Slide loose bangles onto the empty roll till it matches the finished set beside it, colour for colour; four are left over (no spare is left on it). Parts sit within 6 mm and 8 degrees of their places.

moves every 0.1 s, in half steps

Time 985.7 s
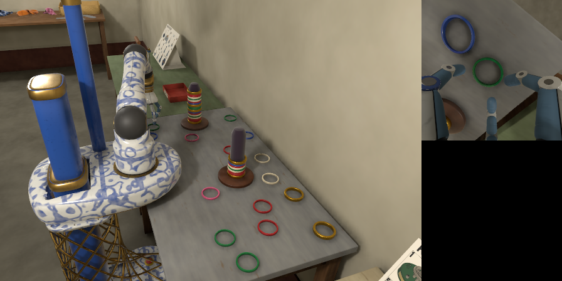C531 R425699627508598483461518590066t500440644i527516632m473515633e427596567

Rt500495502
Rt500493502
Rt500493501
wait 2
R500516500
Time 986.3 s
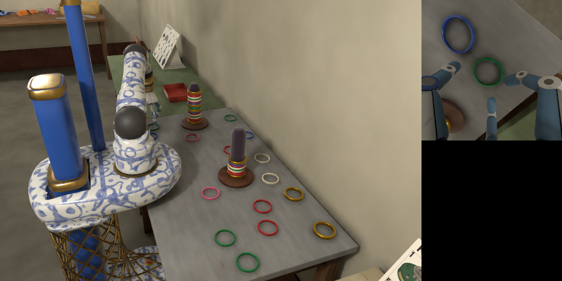C531 R425699628508598484461518590072t500431646i527516632m473515633e427596567

R501532502
R499538503
R500532500t500499500
R499524498
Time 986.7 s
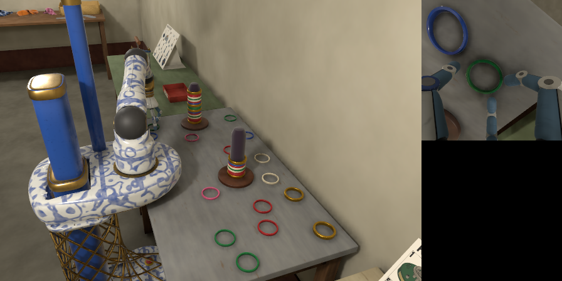C531 R425707628508598483461518590072t500430646i527516632m473516633e426601569

R500516500
hold
R500502500
hold
hold
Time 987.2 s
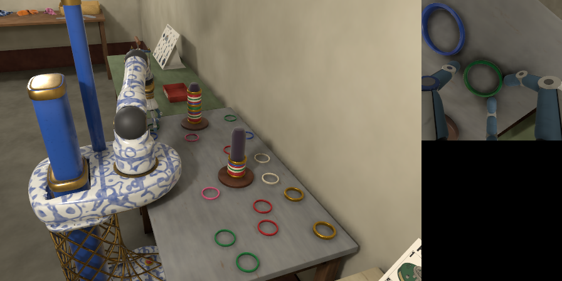C531 R425708628508598483461518590072t500430646i527516632m473516633e426603570

Rt500510501
Rt500516502
Rt500516502
Rt500516501
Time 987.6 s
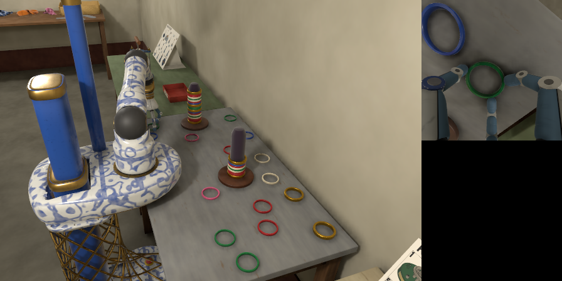C531 R425708628508598483461518590063t500445648i527516632m473516633e426602570

Rt500516500
Rt500515500
hold
Ri498498499m502498499
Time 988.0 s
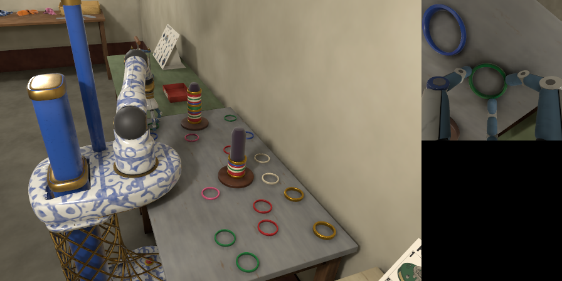C531 R425708628508598483461519590062t500451649i529518633m471518633e426602570

Rt500510499
R500504500501500502500i497497499
Ri497498499m503497499
hold
R502500499
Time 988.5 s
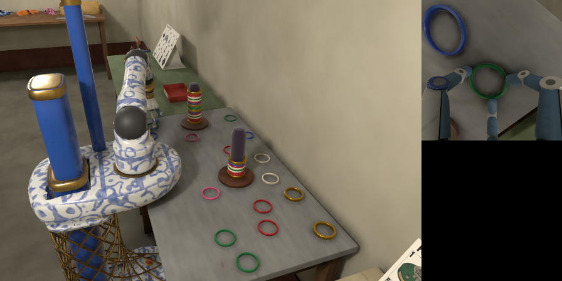C531 R425708628507598483461519590062t500451649i529518633m471518633e427602570

R510486489
R522468478
R540448461
R555438444
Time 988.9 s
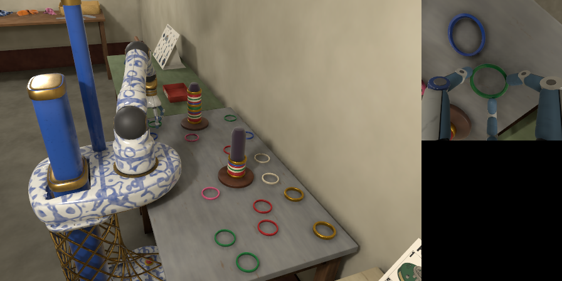C531 R431700622507598484461518590062t500453649i530519633m471518634e429593566

R563436433500500500500
R566436431
R568438430e525424444
R570440429e523430440
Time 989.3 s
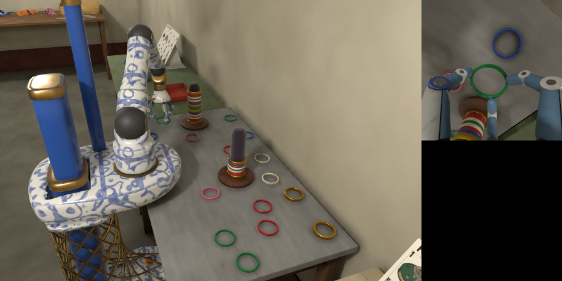C531 R445687607507599485461517590062t500453649i530519633m470518634e436575555

R570442426500500500500
R570444426
R570444426
R570446426
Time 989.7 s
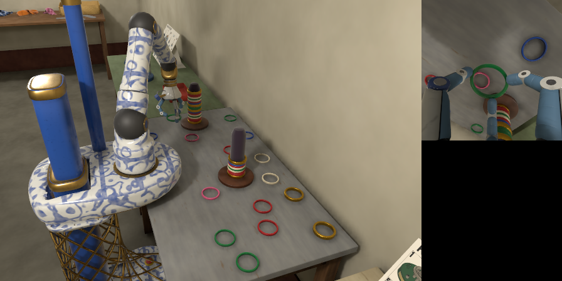C531 R460675592506599486460516591062t500453649i530519633m470518634e441562541

R572446425
R572448425
R572450425500500500500
R574452424
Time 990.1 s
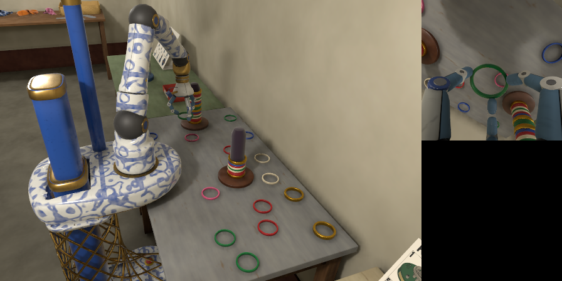C531 R475665576506599486460515591062t500453649i530519633m470518634e445554527

R576452423
R574454424
R573458423
R576460423500500500500
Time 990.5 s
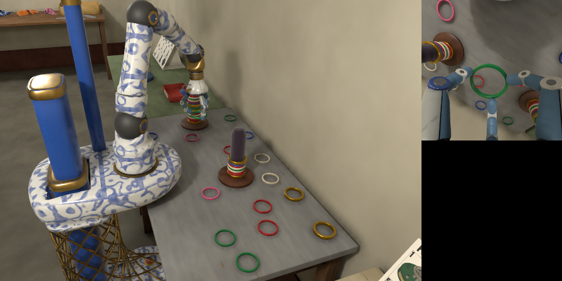C531 R491655560506599486460515591062t500453649i530519633m470518634e447549514

R575462422
R575464422
R576466421
R576470421
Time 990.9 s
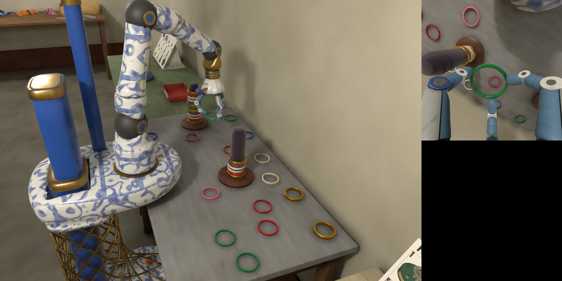C531 R507648543505599487460514591062t500453649i530519633m470518634e448547506

R578474420502500499500
R578480420
R572486425
R564494435
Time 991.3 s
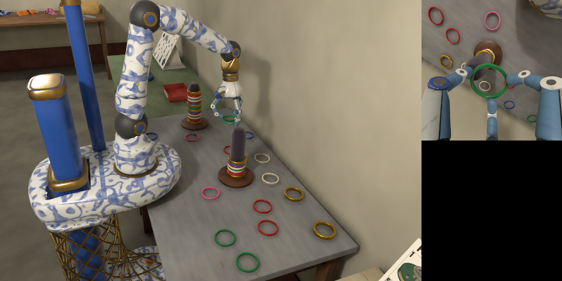C531 R522644527505599488460513591062t500453649i530519633m470518634e451547503

R547498454
R530502468
R514500485
hold
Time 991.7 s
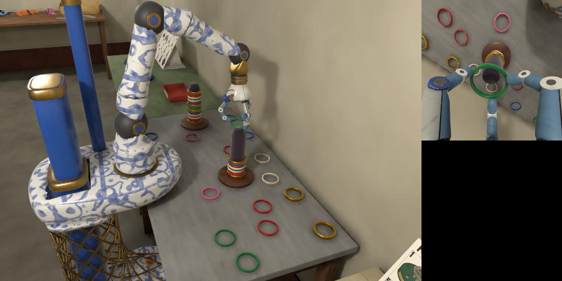C531 R528644521505599488460513591062t500453649i530519633m470518634e455548503

hold
hold
hold
R498518501e502502511
R498534501e506504515
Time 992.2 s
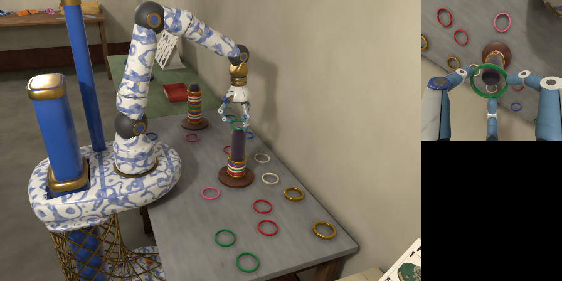C531 R527647521505599487460514591062t500453649i530519633m470518634e455548504

R500542500501500497500e510506513
R500542500
R500544500
R500548500
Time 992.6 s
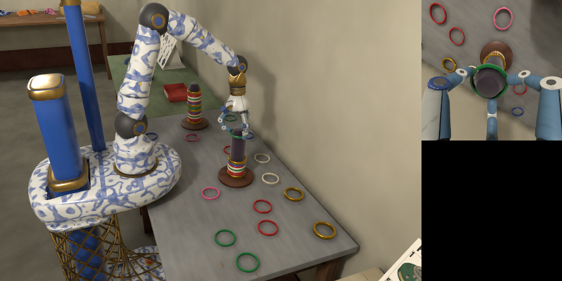C531 R528656521506599488460514591062t500453649i530519633m470518634e458550507

R500554500
R500558500
R500548500
R500532500
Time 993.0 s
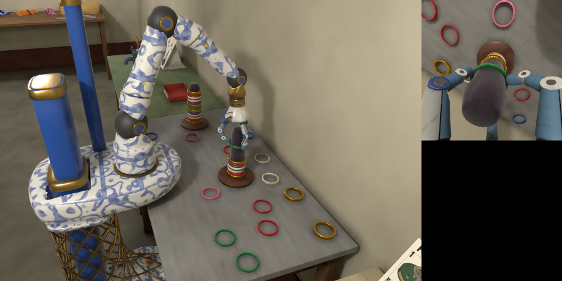C531 R528667521506599488460514591062t500453649i530519633m470518634e463553511

R499516498
hold
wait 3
R500498500t500506499i497498499m503498499
R500496500t500502500i499499500m501499500
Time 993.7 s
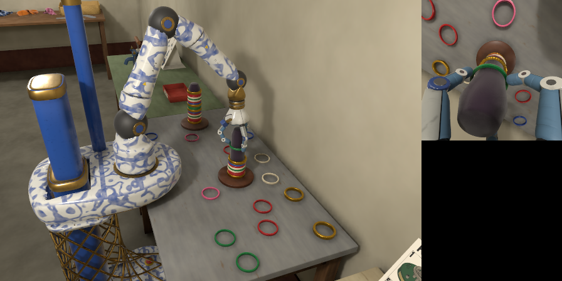C531 R528668521507599488460514591062t500453649i530519633m470518634e464553512

R500492500t500499500i500500501m500500501
R500488500i501501502m499501502
R500478500t500498501i502501503m498501503
R500464500t500494500i504502505m496502505
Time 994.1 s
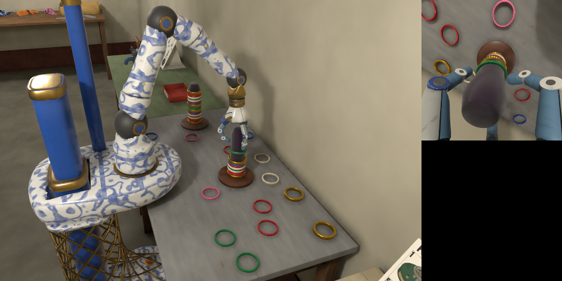C531 R528665521507599488460514591065t500452649i531520636m469519636e462552511

R500440500t500490499i508503511m492504511
R499420498t500490498i511505509m489505509
R499414498t500493498i510505506m490505506
R499420498t500497498m494503501
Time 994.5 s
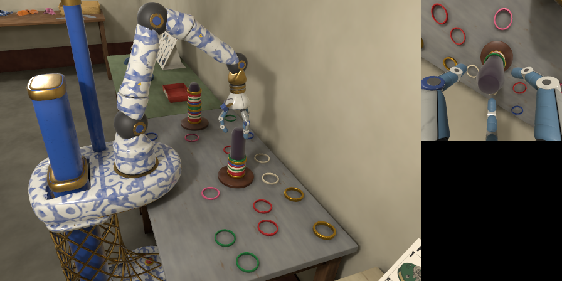C531 R528650521507599488460514591089t500441648i542525646m458525646e456549505

R500438500t500500499i503501500
R500458500t500501499i501500500
R500480500t500503500
Rt500503500
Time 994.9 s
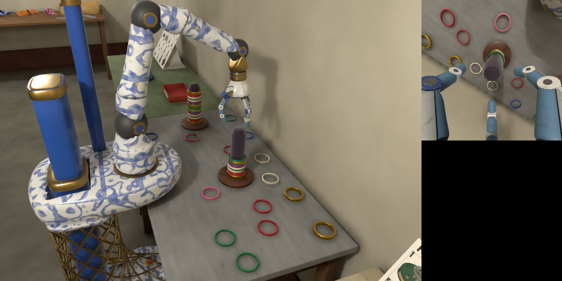C531 R528641521507599488461514591092t500441647i545526647m455526646e452548502

Rt500504500
R500500500t500504500
R500500496i498498500m502498500
R495498475t500507500i493496500m507495500
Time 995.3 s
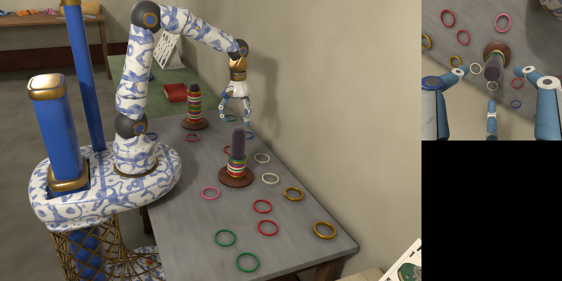C531 R527641520507599488460514591088t500446647i544526647m456525646e452548502

R490498450t500511498i490494495m511494495
R483502424t500512496i490494492m511494492
R481510409t500511492i490494488m510494488
R482520402498500501500t500511489i496497494m504498494
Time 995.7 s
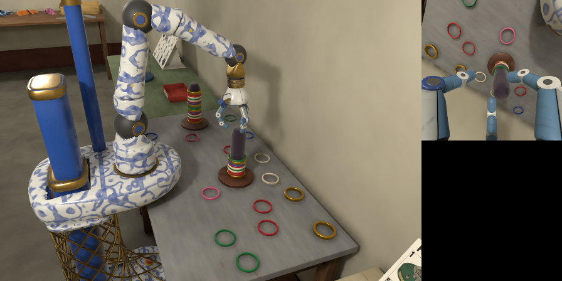C531 R524642504507599488461514591056t500462640i530518637m470517636e448546496

R481528400t500506493i496498494m504498494
R481538404497502499500m502499497
R480544407
R482550411497500499500t500501498
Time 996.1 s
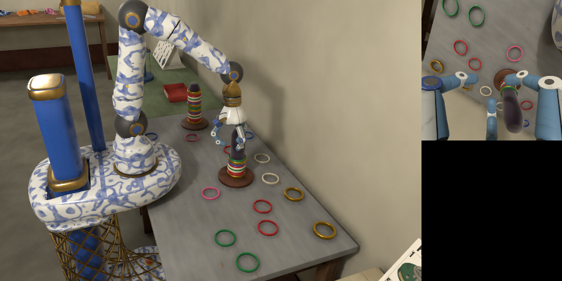C531 R520650484507599487461514591049t500466635i528516633m473516633e446546492

R483556412496500500500t500502499i499499500m501499500
R484562417t500502501i495497498m504497498
R484566421497500499500t500499501i500499500m499500500
R486570425t500500499i501500500m500501500
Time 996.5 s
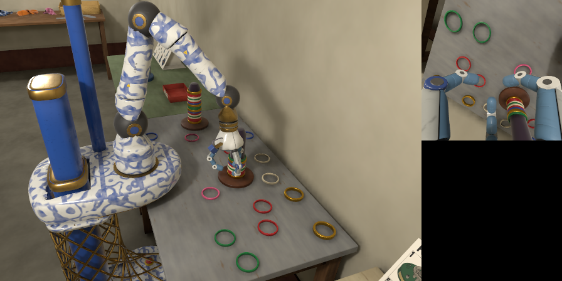C531 R516664466506599486461515591046t500467635i526515632m474515632e453547492

R485574427496500498500t500501498i502502501m498502501
R486576429t500501498e573524499
R488578433
R489582437497500499500i501500500
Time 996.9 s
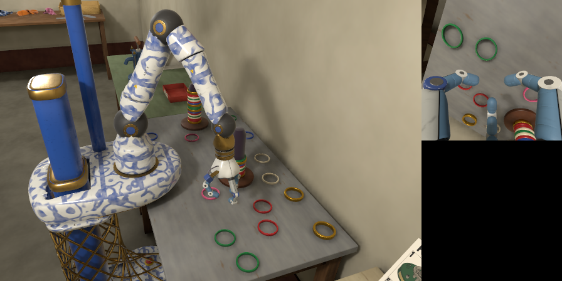C531 R513680452507599485461517590047t500468633i527516633m473516632e468552491

R488584440
R490580450497500499500
R491570461e545536434
R494550478e527526447
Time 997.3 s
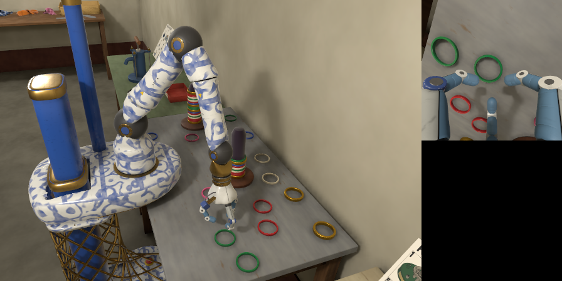C531 R511696442506598484461518590048t500468633i528516633m473516633e482560479

R498530489
R501514497
hold
hold
hold
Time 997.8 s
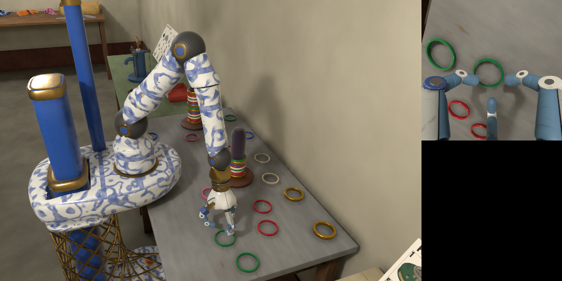C531 R511699441507598484461518590048t500468633i528516633m473516633e484563475

R500500500
Rt500491505
Rt500476509
Rt500477509
Rt500483505
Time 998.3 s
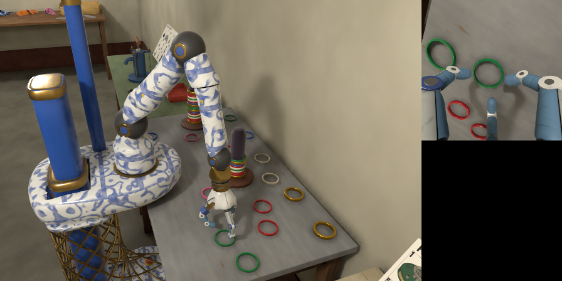C531 R511699441507598484461518590061t500448641i528516633m473516633e484563475

Rt500491503
Rt500494502
Rt500494502
Rt500493502
Rt500494502
Rt500496501
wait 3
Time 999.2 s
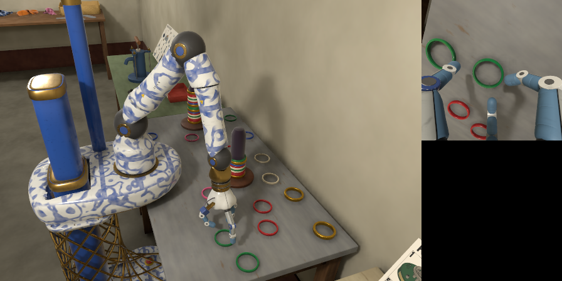C531 R511699441507598484461518590073t500431647i528516633m473516633e484563475

R499516503t500499500
R500530504
R500536504t500499500
R501532502
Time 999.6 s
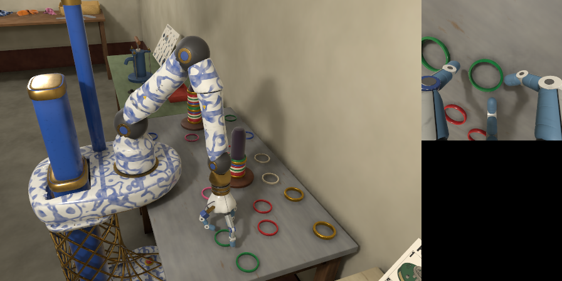C531 R511704442507598484461518590073t500430647i528516633m473516633e488566473

R500524500
R500516500
hold
hold
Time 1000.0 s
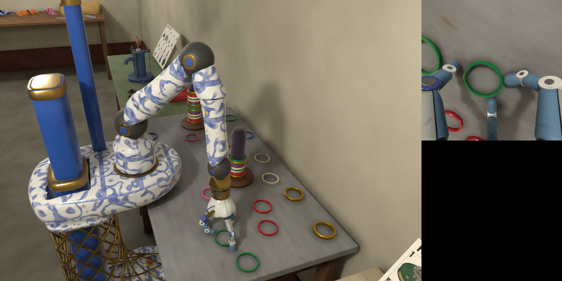C531 R511708442507598484461518590073t500430647i528516633m473516633e490569471

hold
R500500500t500517502
hold
Rt500517501
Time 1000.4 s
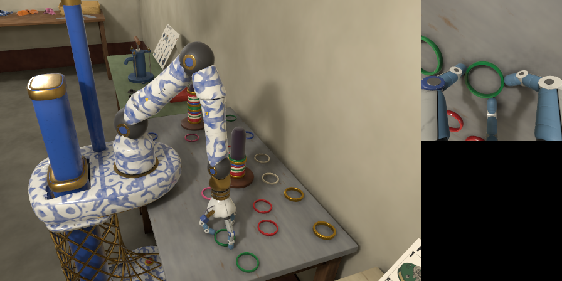C531 R511708442507598483461518590065t500443648i528516633m473516633e490569471

Rt500516500
Rt500516500
Rt500516499m500499500
Rt500513500i499499500
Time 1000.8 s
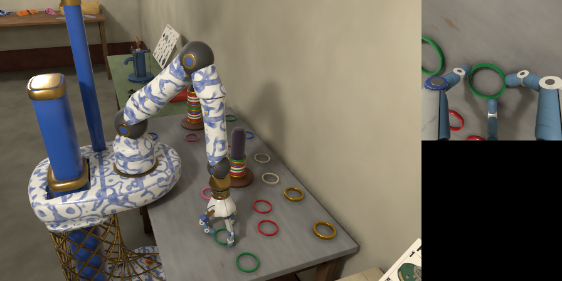C531 R511708442508598483461519590062t500449649i528517633m472518633e490568471

hold
Rm502497499
Rt500511499
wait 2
R501484509
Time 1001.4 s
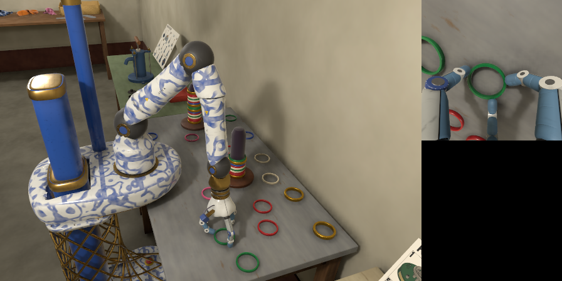C531 R511707442507598483461519590062t500449649i528517633m472518633e490568472

R501462518
R505436532
R508420546503498501500t500509499i496497498
R513414557503496501500t500510499m503498499
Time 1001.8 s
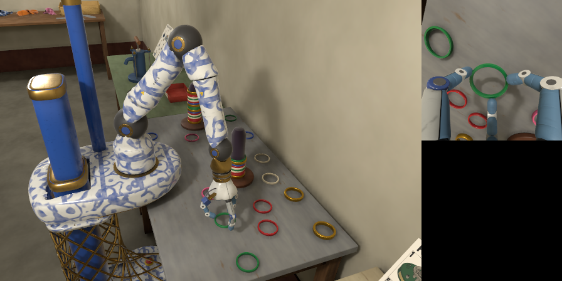C531 R513693449508598484460518590062t500453649i530519634m471518633e482560481

R514412564501496502500t500511499i495496498m504498499
R514414568501496502500
R515418573
R516420574501498502500
